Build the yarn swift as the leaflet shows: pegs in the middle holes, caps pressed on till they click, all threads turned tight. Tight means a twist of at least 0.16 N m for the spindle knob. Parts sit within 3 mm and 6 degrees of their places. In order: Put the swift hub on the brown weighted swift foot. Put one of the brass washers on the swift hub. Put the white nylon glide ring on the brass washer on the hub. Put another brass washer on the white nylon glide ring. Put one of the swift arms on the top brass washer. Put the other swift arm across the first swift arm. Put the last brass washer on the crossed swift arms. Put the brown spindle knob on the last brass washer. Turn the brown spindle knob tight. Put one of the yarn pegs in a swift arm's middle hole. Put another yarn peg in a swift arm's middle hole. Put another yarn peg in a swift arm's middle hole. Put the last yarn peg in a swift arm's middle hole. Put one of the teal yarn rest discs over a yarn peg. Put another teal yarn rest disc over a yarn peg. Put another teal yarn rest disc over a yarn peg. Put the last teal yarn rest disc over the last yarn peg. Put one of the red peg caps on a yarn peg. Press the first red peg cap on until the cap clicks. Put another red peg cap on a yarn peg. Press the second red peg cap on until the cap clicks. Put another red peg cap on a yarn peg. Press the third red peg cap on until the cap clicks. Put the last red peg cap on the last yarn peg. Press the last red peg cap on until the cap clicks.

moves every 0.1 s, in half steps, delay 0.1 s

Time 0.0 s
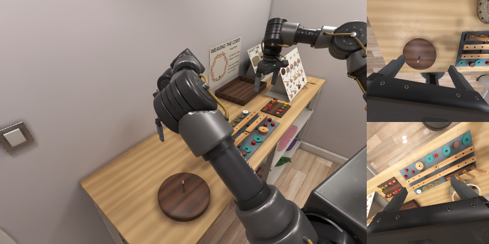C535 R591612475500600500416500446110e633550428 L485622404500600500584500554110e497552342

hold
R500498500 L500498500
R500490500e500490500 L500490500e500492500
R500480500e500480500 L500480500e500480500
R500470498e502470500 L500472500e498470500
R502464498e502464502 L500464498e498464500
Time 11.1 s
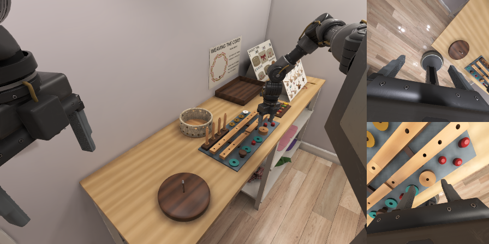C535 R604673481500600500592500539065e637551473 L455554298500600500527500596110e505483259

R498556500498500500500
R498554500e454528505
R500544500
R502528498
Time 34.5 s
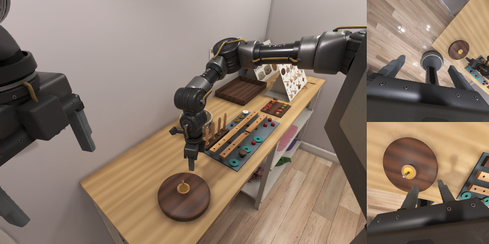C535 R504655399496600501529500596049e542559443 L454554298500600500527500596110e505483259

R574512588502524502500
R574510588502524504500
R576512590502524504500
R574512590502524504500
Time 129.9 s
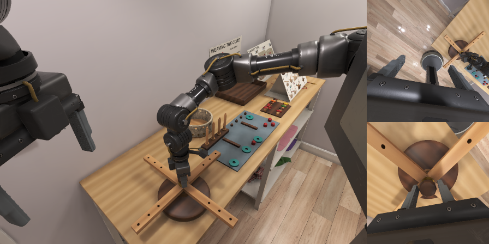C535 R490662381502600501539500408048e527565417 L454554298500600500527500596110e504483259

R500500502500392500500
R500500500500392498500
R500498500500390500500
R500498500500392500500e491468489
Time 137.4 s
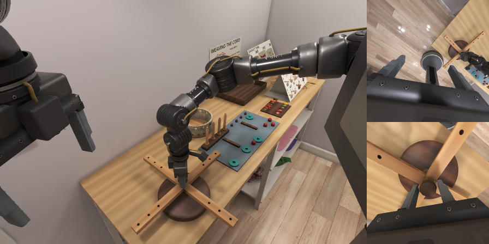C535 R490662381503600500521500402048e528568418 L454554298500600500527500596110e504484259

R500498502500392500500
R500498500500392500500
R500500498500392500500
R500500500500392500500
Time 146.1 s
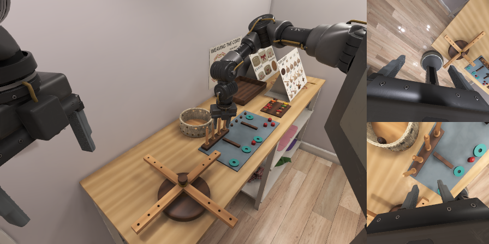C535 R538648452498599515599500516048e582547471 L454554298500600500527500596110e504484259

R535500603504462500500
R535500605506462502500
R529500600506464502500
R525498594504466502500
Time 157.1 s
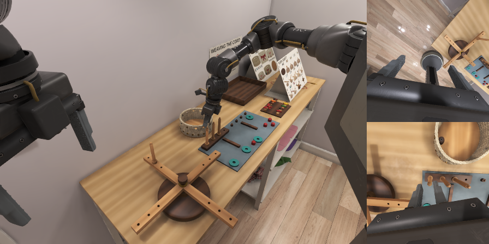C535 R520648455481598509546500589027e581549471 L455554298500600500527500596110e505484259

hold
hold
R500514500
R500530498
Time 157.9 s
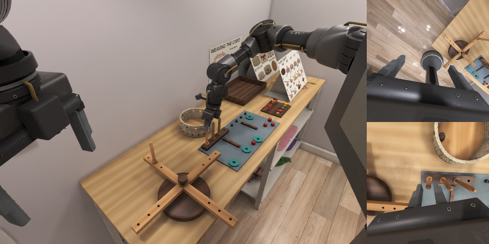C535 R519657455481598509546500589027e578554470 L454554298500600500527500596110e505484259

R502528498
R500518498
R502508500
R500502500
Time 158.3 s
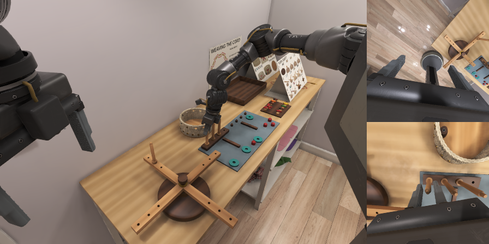C535 R520662455481598509546500589027e577557469 L454554298500600500527500596110e505484259

hold
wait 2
R500500500500500500473
hold
hold
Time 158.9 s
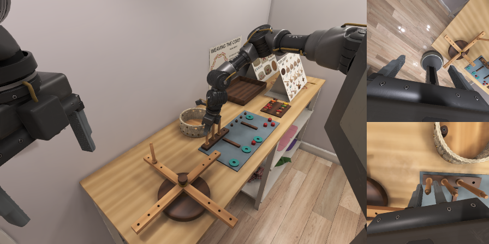C535 R520662455481598509546500589023e577557469 L454554298500600500527500596110e505484259

hold
hold
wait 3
R500482500
R500462498
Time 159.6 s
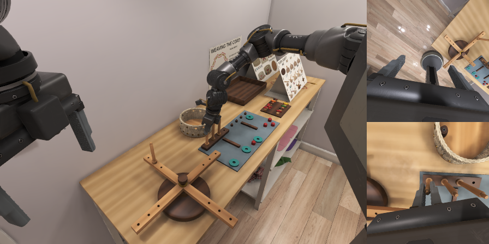C535 R520662455481598509546500589013e578556469 L454554298500600500527500596110e505484259

R500442496
R503432490
R502418474500496500500e506454504
R501412454500492498500e494448502
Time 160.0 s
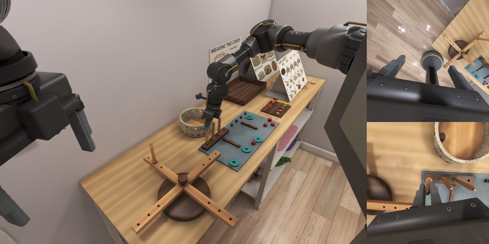C535 R520650454481598509546501589013e580549471 L454554298500600500527500596110e505484259

R501422428500490498500
R502440410500488498500
R503460396500484500500
R502476390500484500500
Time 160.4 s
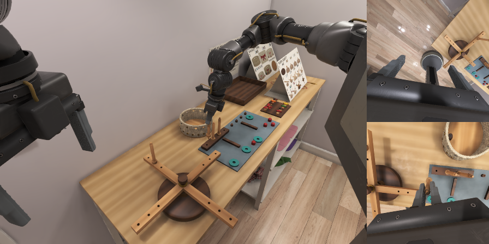C535 R520635439481598508538500592013e575542469 L454554298500600500527500596110e504483259

R504490386500482498500e423488460
R504498386500482498500
R504500386500484500500
R504502384498484500500
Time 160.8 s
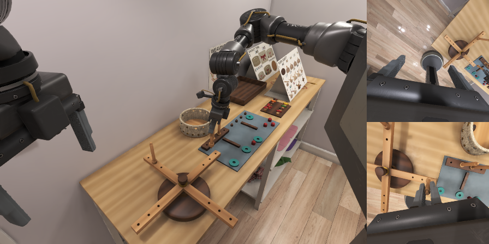C535 R521633415480598506527500596013e558541459 L454554298500600500527500596110e505484259

R506504386498484500500
R504504386500482500500e408496413
R504504386500482500500e405478397
R504504386500482500500e412478387
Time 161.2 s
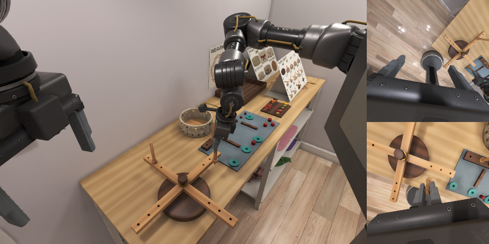C535 R522634392479598503515500599013e539540441 L454554298500600500527500596110e504483258

R504502386498484500500
R506504386498484500500
R506502392500484500500
R505504398500484500500e454492386
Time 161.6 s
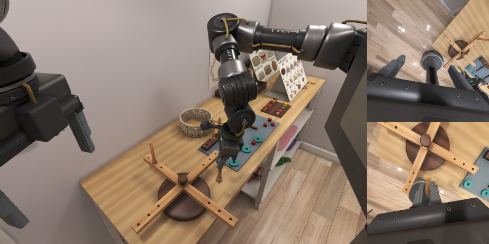C535 R523635368479598500503500600013e525540418 L454554298500600500527500596110e504483259

R502502420500488500500e469474404
R502500444500492500500e483480435
R502500470e492492471
R503500490498498500500
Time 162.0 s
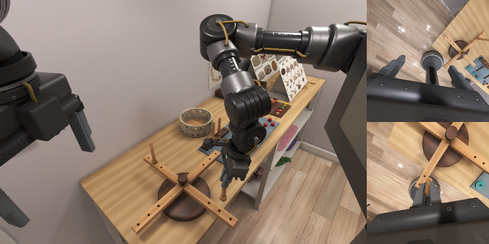C535 R524635353479598499496500600013e521536403 L454555297500600500527500596110e505484259

hold
hold
hold
hold
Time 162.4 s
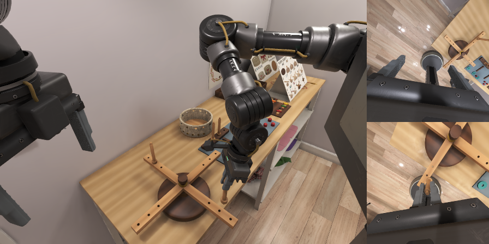C535 R524635353479598498495501600013e521537403 L454554298500600500527500596110e504484259

hold
hold
R492508495
R485518491
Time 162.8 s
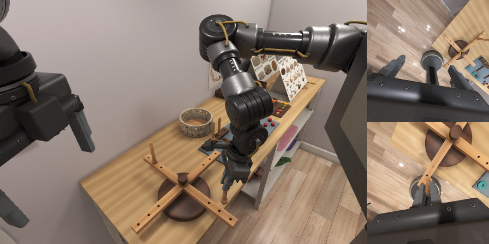C535 R524635353479598498495501600013e521537403 L454554298500600500527500596110e505484259

R481522489
R483520491
R490518493
R498514498
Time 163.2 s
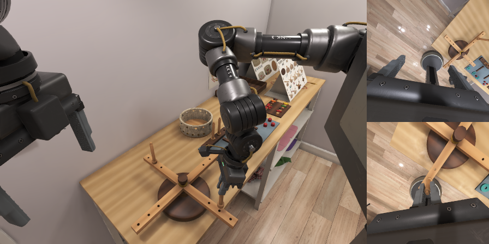C535 R520640351479598499495500600013e520541402 L454554298500600500527500596110e505484259

R502512500
R502510500
R500510500
R500510500
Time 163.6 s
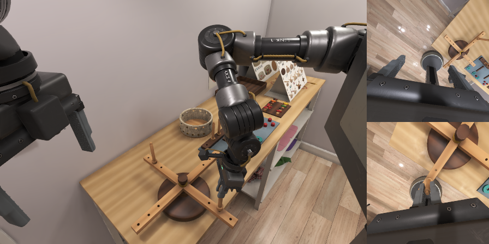C535 R521642351479598498495501600013e520543402 L454554298500600500527500596110e504484259

R500512500
R500514500
R500516500
R500516500
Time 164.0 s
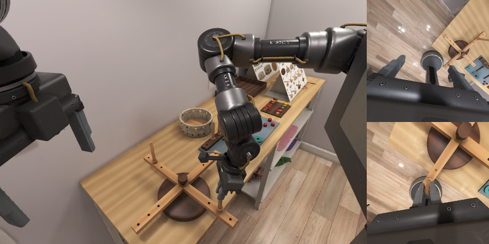C535 R520645351479598498495501600013e520546402 L454554298500600500527500596110e504484259

R500510500
hold
hold
R502500500502500500514
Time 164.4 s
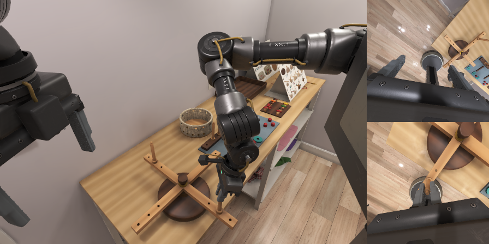C535 R520646351479598498495501600013e520547402 L454554298500600500527500596110e504484259

hold
hold
hold
R500496500
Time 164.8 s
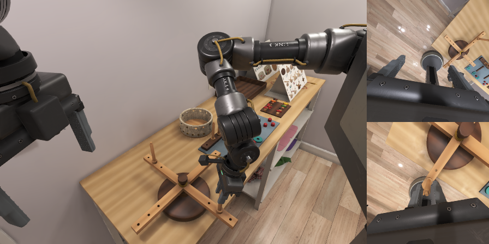C535 R521647351479598499495500600027e520547401 L454554298500600500527500596110e504484259

R500478500
R500454500
R500426502
R501410510500502500500e509412515
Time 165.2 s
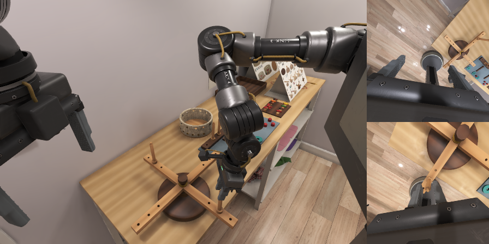C535 R520638351479598499495500600027e520540402 L454554298500600500527500596110e504484259

R503414538500504500500e519414539
R507434571500506498500
R507466597500508498500
R508498609500510500500
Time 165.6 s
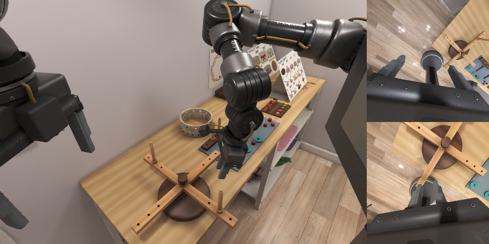C535 R521624363479598500499500600027e526526415 L454554297500600500527500596110e504483258

R508518613500510500500
R510524611500510500500
R510526609500510500500e568524607
R510526607500510500500
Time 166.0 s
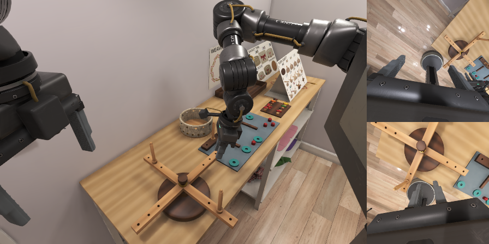C535 R523628386479598501506500600027e538531438 L454554298500600500527500596110e504483259

R510528607500510500500
R508528609502510500500
R508528609502508500500
R508528609500508500500e595520571
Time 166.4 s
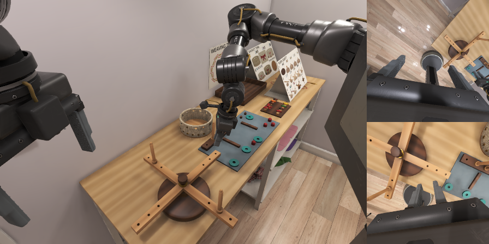C535 R525634408479598503513500599027e556537457 L454554298500600500527500596110e504483259

R508526609500510500500
R508524609500510500500
R510526609500510500500
R510528607500510500500
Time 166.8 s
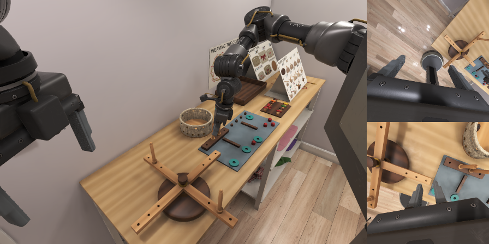C535 R526640430480598503519500598027e575541469 L454554298500600500527500596110e505484259

R508528609502510500500e566514527
R508526607502510500500e559510518
R506524605502510502500e557516518
R509524597500508500500e551524514
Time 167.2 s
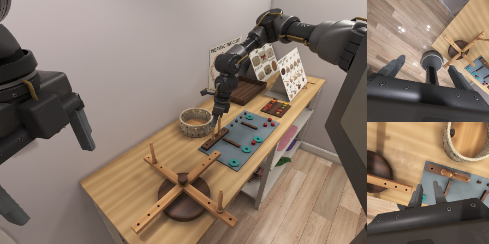C535 R528645453480598505526500597027e587545473 L454555298500600500527500596110e504484259

R506518579500506500500
R506514553500506500500
R502506526
hold
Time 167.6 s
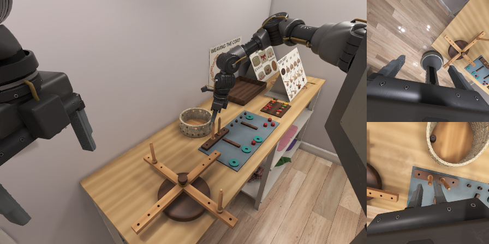C535 R529648465481598506530500595027e592547474 L454554298500600500527500596110e504483258

hold
hold
hold
hold
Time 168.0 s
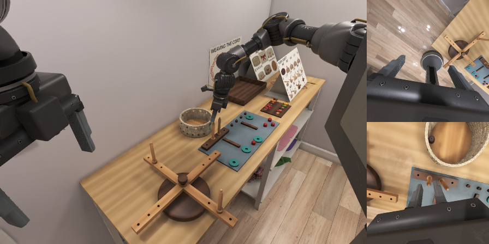C535 R529648465481598506530500595027e592547474 L454554298500600500527500596110e504483258

R500516500
R500532500
R502540500
R502542500
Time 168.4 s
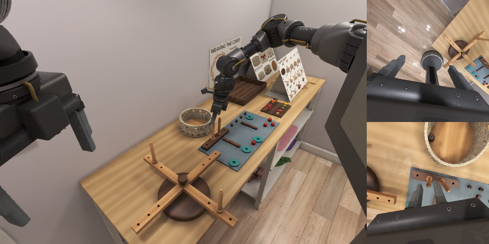C535 R529653465481598506530500595027e591549474 L454554298500600500527500596110e504483258

R500540498
R500536500
R500528500
R500518500
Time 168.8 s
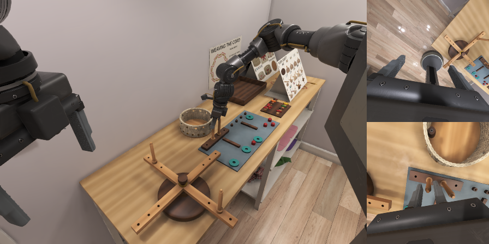C535 R529661465481598506530500595027e589553473 L454554298500600500527500596110e504483258

R500508498
hold
hold
hold
R500500500500500500473
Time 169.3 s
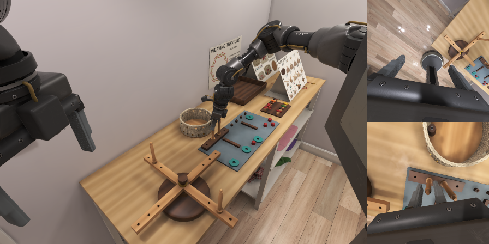C535 R529662465481598506530500595027e588554473 L454554298500600500527500596110e504483258

hold
hold
hold
hold
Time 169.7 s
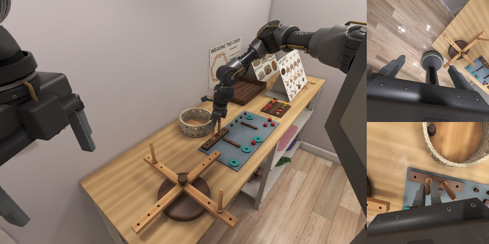C535 R529662465481598506530500595013e588554473 L454554298500600500527500596110e504483258

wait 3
R502480500
R500460500
R496440496
R491432487500498500500
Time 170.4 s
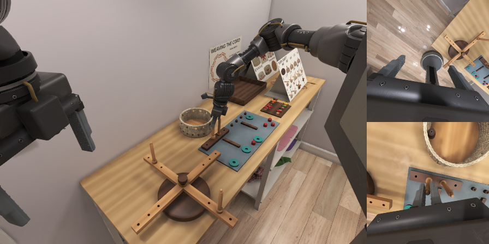C535 R529655465480598506530500595013e590551474 L454554298500600500527500596110e504483258

R472426468500494500500e484460499
R454432447500492500500
R437450427500490500500
R428472415500488498500
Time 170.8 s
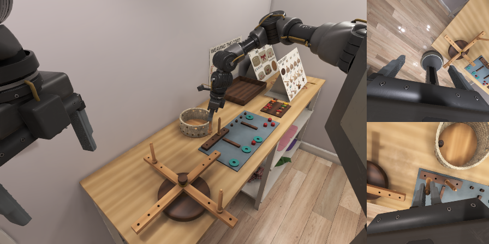C535 R521642455479598505525500597013e584544472 L455554298500600500527500596110e504484259

R424488410500488498500
R426494408500488500500
R431494407500488500500e407496451
R435494407500488500500e412494447
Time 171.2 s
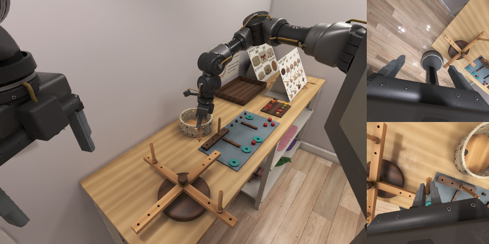C535 R506640436480598504517500599013e565543464 L454554298500600500527500596110e504484259

R435492405500486502500e416496444
R437494403500486502500e418498438
R437494399500486500500
R439494399500488500500
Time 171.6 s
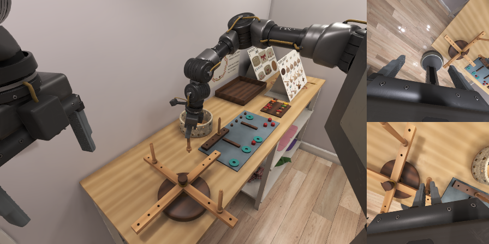C535 R492639416479598502507500600013e548543451 L454554298500600500527500596110e504484259

R443494402500488500500
R443494398500486502500
R445492398500486502500
R449492396500486500500
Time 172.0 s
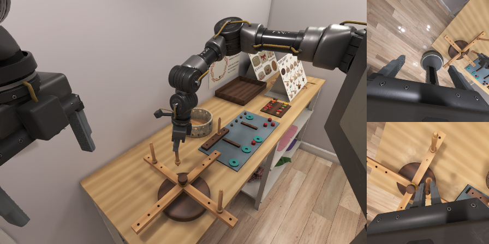C535 R481638396479598500498500600013e534544435 L454554298500600500527500596110e504484259

R449492396500486500500
R451494396500486500500
R453494394500488500500e455498404
R455494395500488502500e461498401
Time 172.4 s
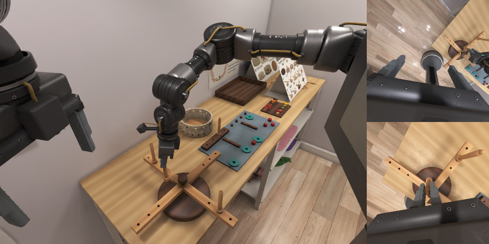C535 R471637374480598498488500599013e524544415 L454554298500600500527500596110e504484259

R457492397500486502500e469498400
R463494403500488500500
R472494422500490500500
R480496444500492502500
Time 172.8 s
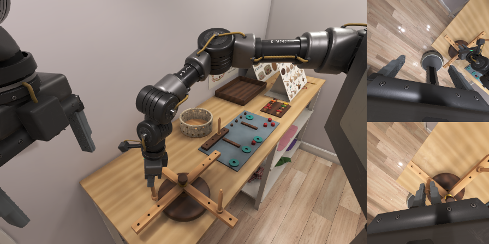C535 R463635354480598496480500598013e519544395 L454554298500600500527500596110e505484259

R490498473
hold
hold
hold
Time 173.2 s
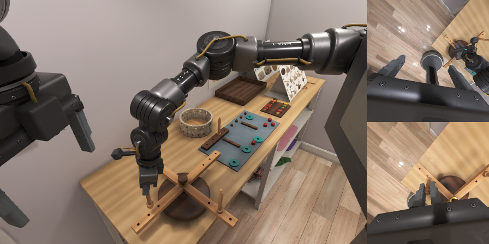C535 R462635351479598496478500597013e518545392 L454554298500600500527500596110e505484259

hold
hold
R494510494
R487518491
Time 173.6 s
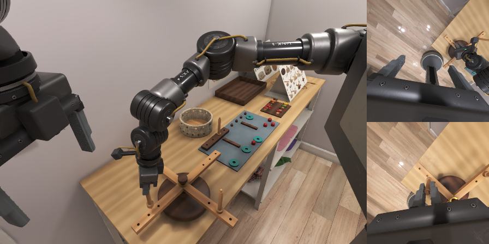C535 R461636350479598496478500598013e518545391 L454554298500600500527500596110e504484259

R485522489
R486518493
R492516495500500500500
R498514498
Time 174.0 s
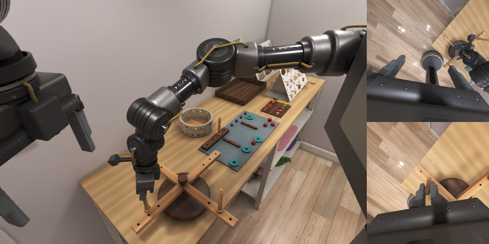C535 R459640349480598496478500597013e518549386 L454554298500600500527500596110e504484259

R500512500
R502510500
R500510500
R500510500
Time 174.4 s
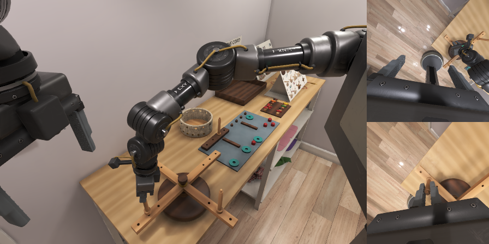C535 R459642349480598495478500598013e518550386 L454554298500600500527500596110e504484259

R500512500
R502514500
R502518500
R500516500
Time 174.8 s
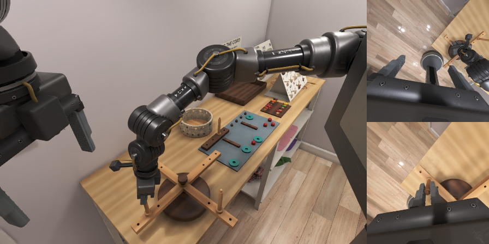C535 R459645348480598495478500598013e518552385 L454554298500600500527500596110e504484259

hold
R500502500
hold
hold
R500500500500500500514
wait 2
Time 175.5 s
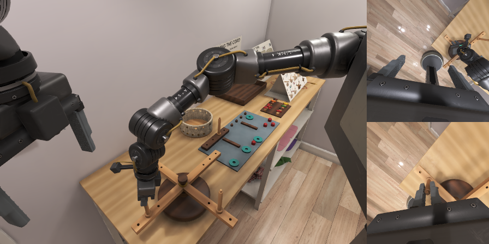C535 R459646349480598496478500597013e518553385 L454554298500600500527500596110e504484259

hold
hold
hold
hold
hold
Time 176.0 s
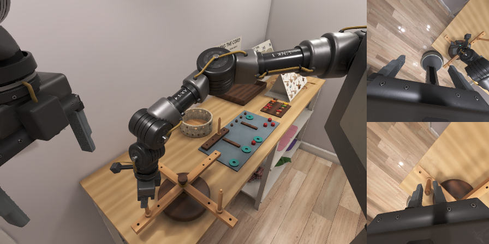C535 R459646348480598496478500598027e518553385 L454554298500600500527500596110e504484259

R500488500
R500466500
R508438503
R520416505
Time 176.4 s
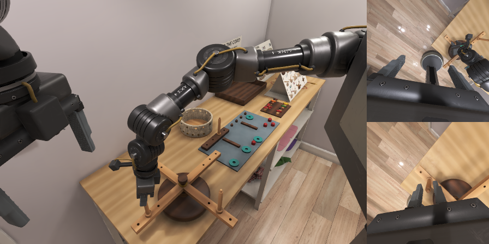C535 R459640349480598496478500598027e518549387 L454554298500600500527500596110e504484259

R541420517500502498500
R569448541500504498500
R583480566500508498500
R578500588498512500500
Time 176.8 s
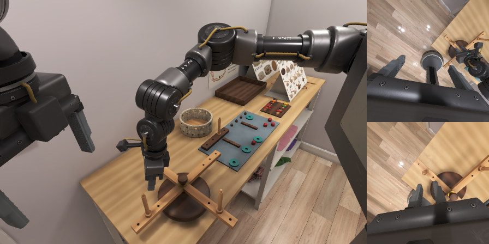C535 R471629356480598497481499598027e520540403 L454554297500600500527500596110e504484259

R565512599498516500500e534498607
R561518605500518498500
R559520602500518498500
R559518601500516498500
